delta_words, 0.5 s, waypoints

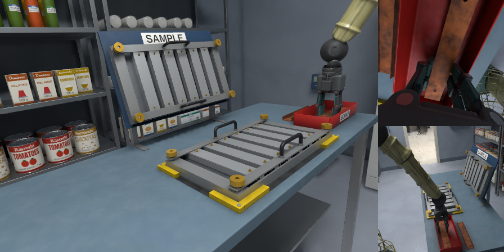R 516 257 882, 0 100 0, 66 0 -76, 39. Base. Camera 295, -2 29 96, 100 8 0

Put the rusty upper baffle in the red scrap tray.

R down 9 tipaway 0 close 10 B500500500
